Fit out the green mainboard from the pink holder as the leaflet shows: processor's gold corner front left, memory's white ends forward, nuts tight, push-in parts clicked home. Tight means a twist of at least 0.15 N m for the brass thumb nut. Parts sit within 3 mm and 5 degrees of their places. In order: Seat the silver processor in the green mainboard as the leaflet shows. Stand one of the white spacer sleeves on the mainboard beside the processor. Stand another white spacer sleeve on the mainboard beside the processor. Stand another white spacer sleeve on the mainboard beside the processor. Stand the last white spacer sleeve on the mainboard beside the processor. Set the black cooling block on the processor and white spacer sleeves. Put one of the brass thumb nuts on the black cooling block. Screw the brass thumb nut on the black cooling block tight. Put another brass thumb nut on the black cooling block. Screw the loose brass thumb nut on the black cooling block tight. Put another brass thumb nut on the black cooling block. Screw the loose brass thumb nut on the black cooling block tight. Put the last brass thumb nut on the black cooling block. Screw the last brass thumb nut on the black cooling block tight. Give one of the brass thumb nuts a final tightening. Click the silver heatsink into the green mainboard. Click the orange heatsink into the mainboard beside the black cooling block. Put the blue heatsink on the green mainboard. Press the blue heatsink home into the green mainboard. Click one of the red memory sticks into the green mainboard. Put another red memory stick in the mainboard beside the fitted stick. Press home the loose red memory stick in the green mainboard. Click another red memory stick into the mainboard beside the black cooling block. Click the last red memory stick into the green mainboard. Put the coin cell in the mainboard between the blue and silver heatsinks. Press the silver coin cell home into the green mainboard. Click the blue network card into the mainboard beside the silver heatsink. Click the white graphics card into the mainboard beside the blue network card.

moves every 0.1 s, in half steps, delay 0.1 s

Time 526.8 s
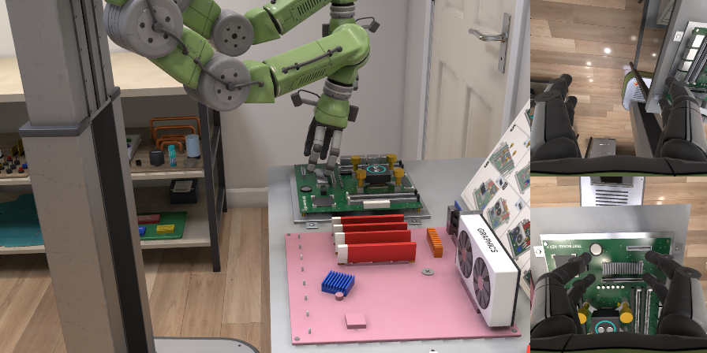C524 R525631560474596500499499600076t518454647i518546646m482546647r482454647e476574518 L544607632500600500506500400126t518574647i518426647m482426647r482574647e476571608

R555476409
R558484403497502500500
R558486403
R559486405496502498500
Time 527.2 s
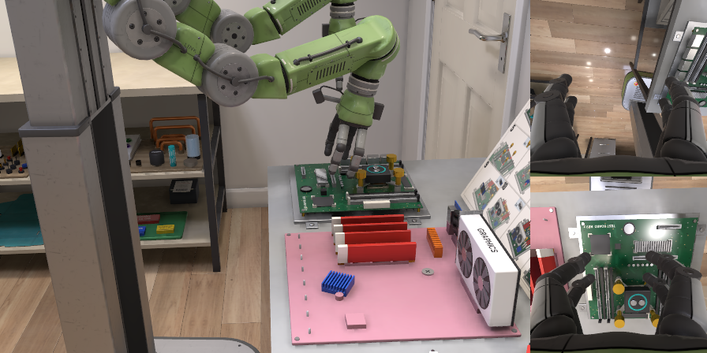C524 R535627544473596500500500600077t518454647i518546646m482546647r482454647e480571514 L544607632500600500506500400126t518574647i518426647m482426647r482574647e476571608

R559486405
R561484404496502498500
R559484402
R558486403497502500500
